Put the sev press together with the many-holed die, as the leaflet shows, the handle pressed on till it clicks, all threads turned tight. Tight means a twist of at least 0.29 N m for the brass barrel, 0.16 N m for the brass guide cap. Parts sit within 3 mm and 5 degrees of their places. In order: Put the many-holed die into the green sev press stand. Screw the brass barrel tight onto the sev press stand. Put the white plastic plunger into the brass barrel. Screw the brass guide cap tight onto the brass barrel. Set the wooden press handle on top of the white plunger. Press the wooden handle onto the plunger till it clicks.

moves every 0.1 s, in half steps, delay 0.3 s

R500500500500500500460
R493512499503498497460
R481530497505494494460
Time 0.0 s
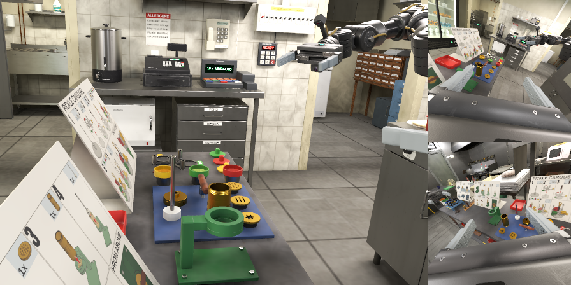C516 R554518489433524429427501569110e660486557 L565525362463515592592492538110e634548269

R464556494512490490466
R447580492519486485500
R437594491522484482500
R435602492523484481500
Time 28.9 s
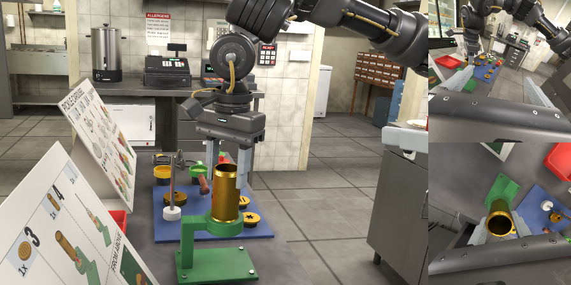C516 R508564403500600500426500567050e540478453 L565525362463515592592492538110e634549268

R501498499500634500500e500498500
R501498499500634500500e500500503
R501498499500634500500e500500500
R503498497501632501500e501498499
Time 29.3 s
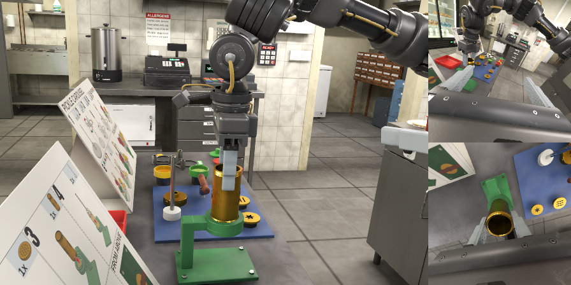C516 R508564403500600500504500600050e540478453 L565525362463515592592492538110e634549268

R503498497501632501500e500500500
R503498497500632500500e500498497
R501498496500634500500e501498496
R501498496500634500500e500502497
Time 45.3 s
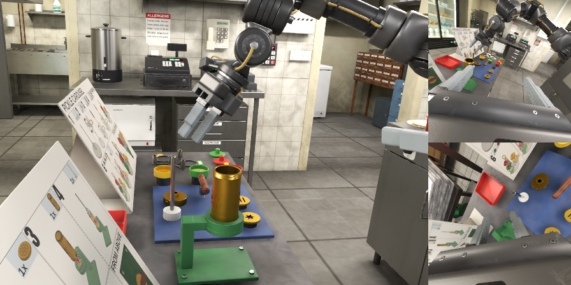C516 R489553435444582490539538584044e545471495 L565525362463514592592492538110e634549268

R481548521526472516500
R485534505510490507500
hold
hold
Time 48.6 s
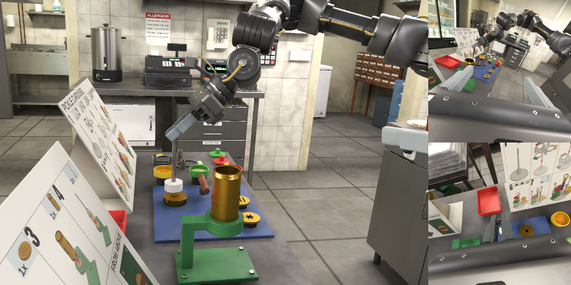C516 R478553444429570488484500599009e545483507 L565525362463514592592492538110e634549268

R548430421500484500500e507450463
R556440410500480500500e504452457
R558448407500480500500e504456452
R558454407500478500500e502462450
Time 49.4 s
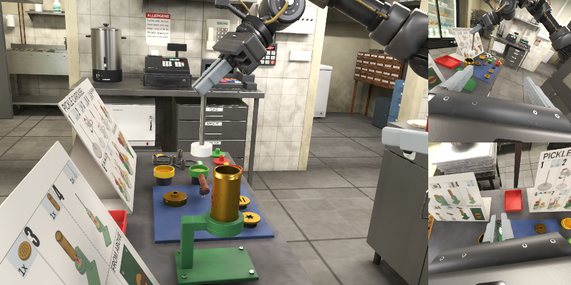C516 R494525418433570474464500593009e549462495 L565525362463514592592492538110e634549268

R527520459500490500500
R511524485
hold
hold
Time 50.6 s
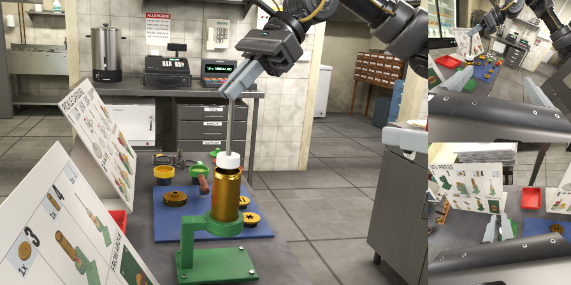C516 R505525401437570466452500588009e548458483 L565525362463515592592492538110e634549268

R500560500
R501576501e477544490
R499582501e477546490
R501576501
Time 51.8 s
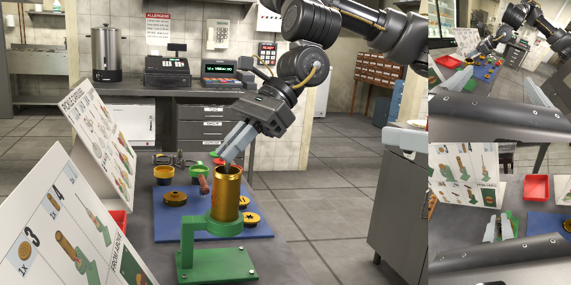C516 R505552402437569466453500588009e540475480 L565525362463515592592492538110e634549268

hold
hold
R500500500
hold
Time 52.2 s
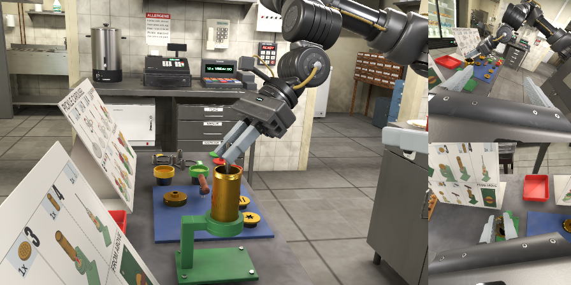C516 R505552402436569466453500588025e540475480 L565525362463514592592492538110e634549268

R506488503
R514466508
R514454529507498495540
R503464559519494491540
R483490587533490484540e522472553
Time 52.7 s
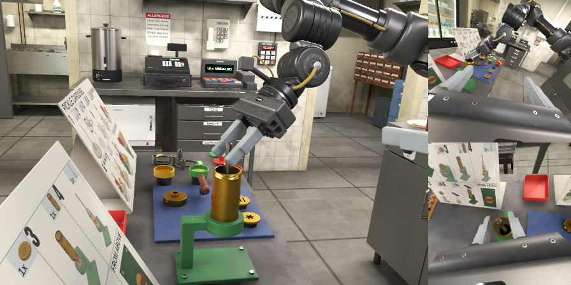C516 R505552402437569466453500588036e540475480 L565525362463515592592492538110e634549268

R462524604539488479540e515492549
R449550608540484474529
R448562607537482472500
R451566604533482470500
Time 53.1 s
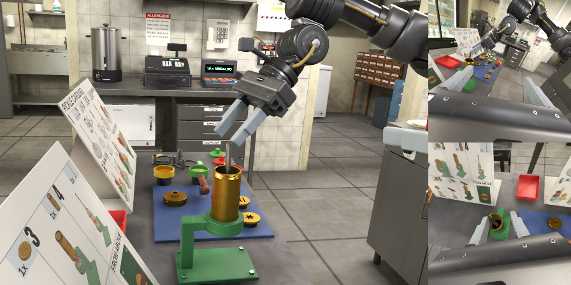C516 R506545411441576472449493586053e544469487 L565525361463514592592492538110e634549268

R454570604531482469500
R456574598526480469500
R456576595521478468500
R456580593516478468500
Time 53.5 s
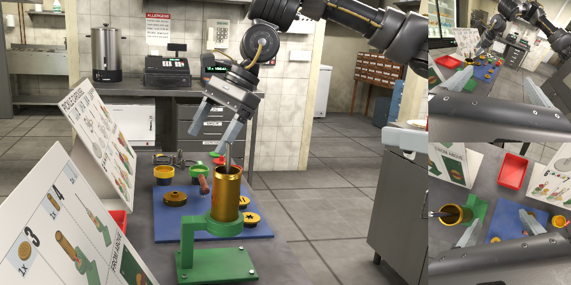C516 R496556431458590487438483576082e544473495 L565525362463515592592492538110e634549268

R457582588513478468500e475568474
R463586582510480471500e473580467
R468588571506484473500e474588457
R475582553503488481500e480578454
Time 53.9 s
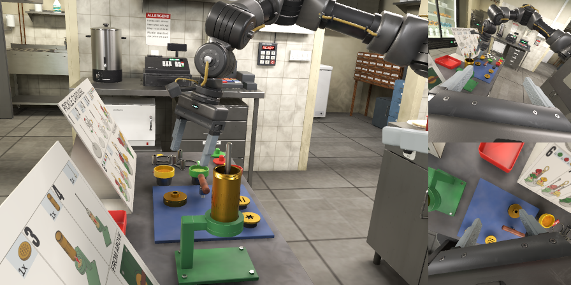C516 R488570450480598496425487564082e541481494 L565525362463515592592492538110e634549268

R486574530502492489500e484566464
R495552514
R499526504
hold
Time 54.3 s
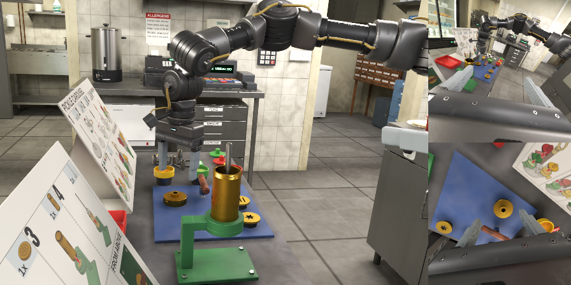C516 R481587464498600499416499555082e536496486 L565525362463515592592492538110e634549268

hold
hold
R500514500 Le507494501
R500530500
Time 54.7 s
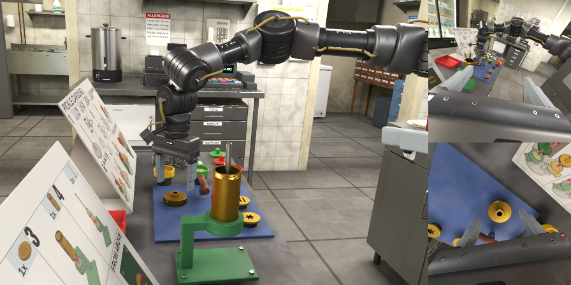C516 R480594466500600500415500553082e536502483 L565525362463515592592492538110e634549268

R501544501
R501548501
R500538500
R499528499e501530493
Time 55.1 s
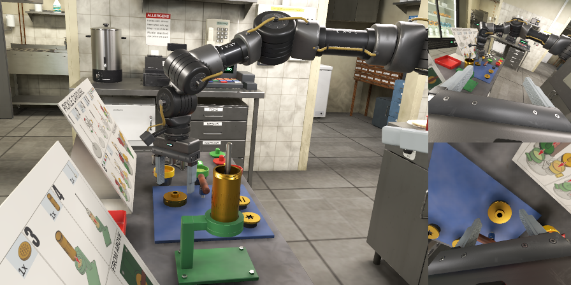C516 R480596465500600500415500553082e535503483 L565525362463514592592492538110e634548268

R499514499
hold
hold
R500498500500500500460
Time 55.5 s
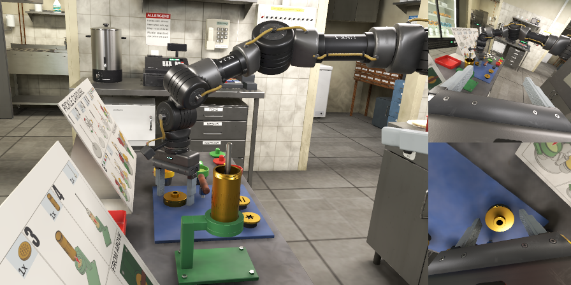C516 R480604466500600500415500553082e535509481 L565525362463515592592492538110e634549269

R500498500500500500460
R500500500500500500460
R500500500500500500460
R501500501500500500490
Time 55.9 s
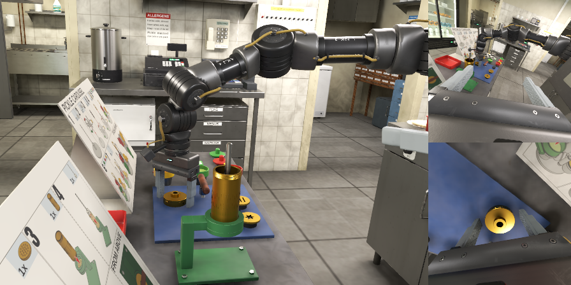C516 R480604466500600500415500553077e535510481 L565525362463515592592492538110e634549268

R501500501500500500490
R500500500500500500490
hold
R500500500
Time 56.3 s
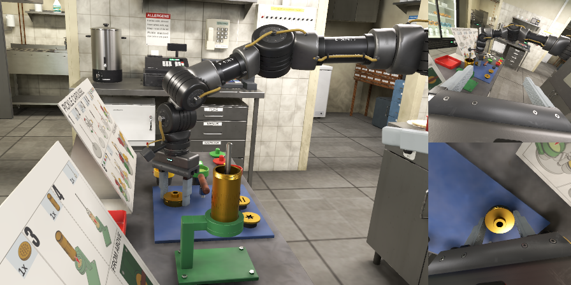C516 R480604466500600500415500553058e535510481 L565525362463515592592492538110e634549268

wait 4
R500476500
R500446500
R500408497499498501500
R505386494500496500500
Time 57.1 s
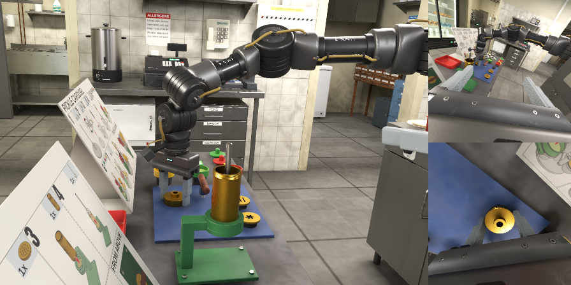C516 R480604466500600500415500553058e535510481 L565525362463515592592492538110e634549268

R508374488500492500500
R512374475500486497500
R518382460500476497500
R526394442500466500500
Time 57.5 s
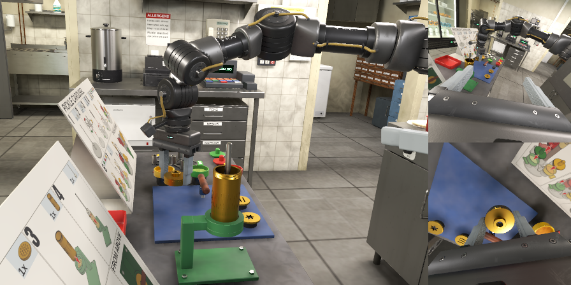C516 R481587465499600500415500552058e536500485 L565525362463515592592492538110e634549268

R535408423500454500500e515422478
R541420410500446500500e512424460
R544430402501440499500
R544436399501438499500
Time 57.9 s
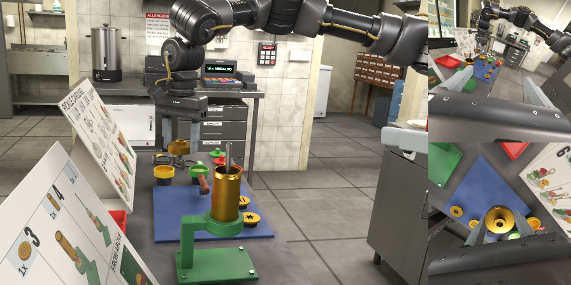C516 R484566457499600500407499536058e538485484 L564525362463514592592492538110e634549269

R545440398499436499500
R546446396499436499500
R548450395499436499500
R548452392500434500500
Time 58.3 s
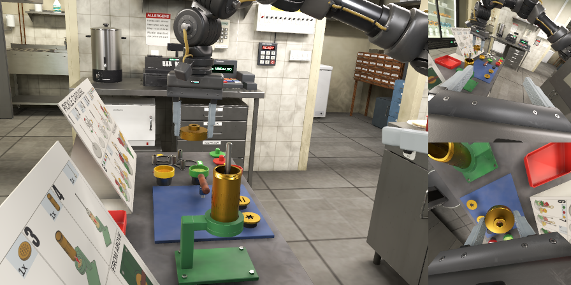C516 R492552438500600501400500497058e541472476 L565525362463514592592492538110e634548269

R549458390500434500500
R546466393500436500500
R536492419500450500500
R523514448500468500500
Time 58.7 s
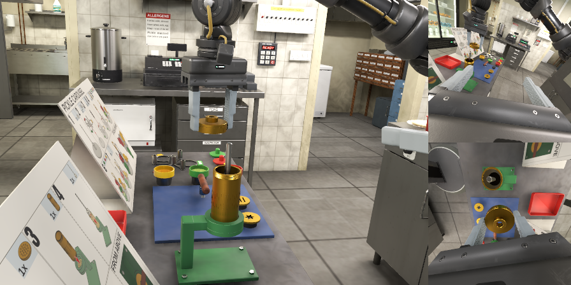C516 R502543418500600500411500455058e544464464 L565525362463515592592492538110e634548269

R510522477499484499500
hold
hold
hold
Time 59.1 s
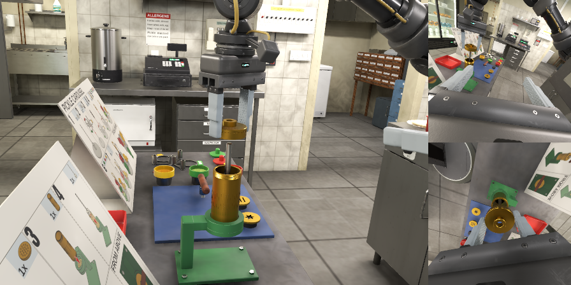C516 R508542403500600501428500431058e547461452 L565525361463514592592492538110e634548269

hold
hold
R500508500
R500520500501500501500
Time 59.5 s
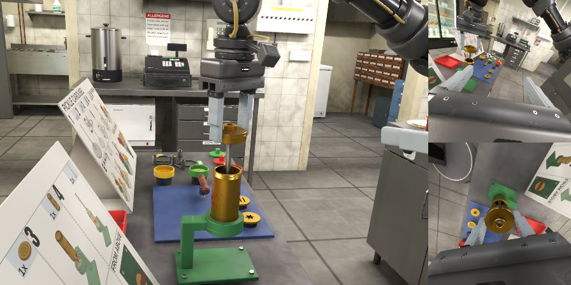C516 R508543403500600500429500430058e547461452 L565525362463515592592492538110e634548269

R500528500
R500528500
R501532501
R501538501
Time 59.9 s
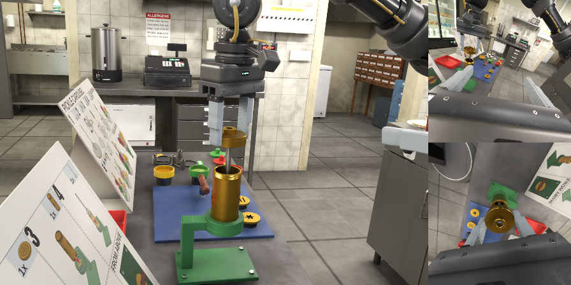C516 R508545403500600500429500430058e546462452 L565525362463515592592492538110e634548269

R501542501
R501540501
R501528501
R501518501
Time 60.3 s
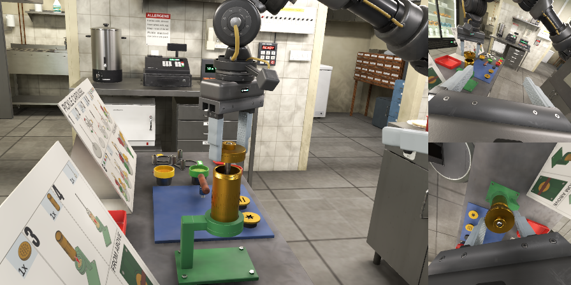C516 R508552403500600501429500430058e544466452 L565525362463514592592492538110e634548269

R500510500
R500510500
R500506500
hold
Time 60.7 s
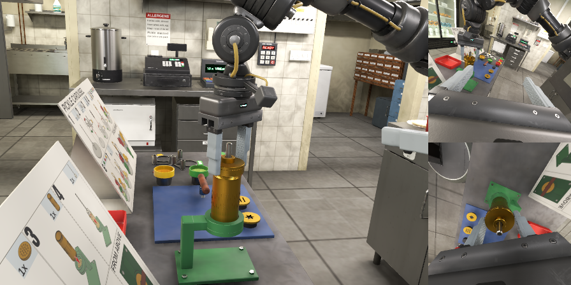C516 R508558403500600501429500430058e543470452 L565525362463515592592492538110e634548269

hold
R500502500500546500500
R500502500500592500500
R500502500500624500500
R500502500500628500500e496512504
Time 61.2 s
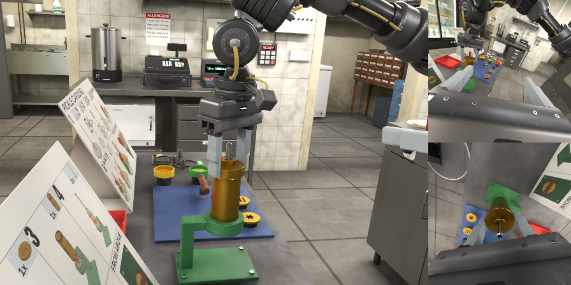C516 R508559403500600501429500430058e542470452 L565525362463515592592492538110e634548269

R500502500500626500500e500500500
R500502500500626500500e501498499
R500502500501624501500e500500500
R500502500501626501500e500502500
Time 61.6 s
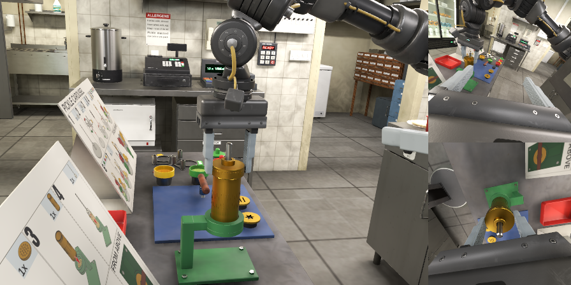C516 R508559403500600501400500491058e541474453 L565525362463515592592492538110e634548269

R500502500501626501500e499504501
R500502500501626501500e502500504
R501502501501626501500e500500503
R501502501501624501500e500500503
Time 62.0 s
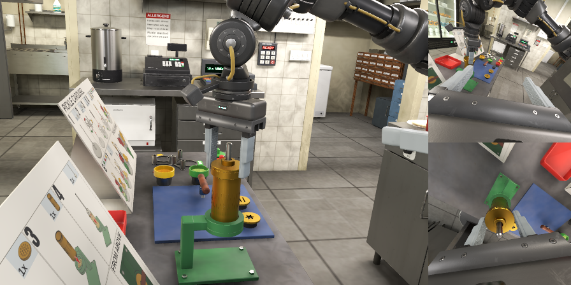C516 R508559403501600500426500567058e541474453 L565525362463515592592492538110e635548269

R501502501501626501500e499502501
R501502501501626499500e500500500
R501502501501626499500e500500500
R501502501501626499500e500502500
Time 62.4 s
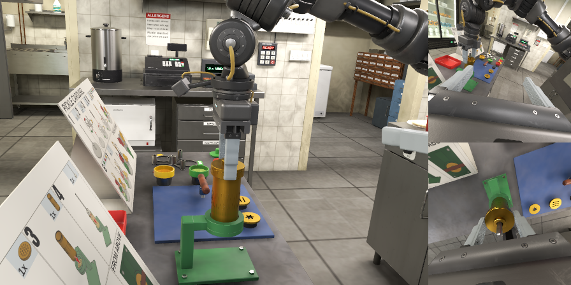C516 R508559403500600500500500600058e541474454 L565525362463515592592492538110e634549269

R501502501501624499500e500502500
R503502500501626499500e500500500
R503502500501626499500e499502499
R503502500501626499500e500500497
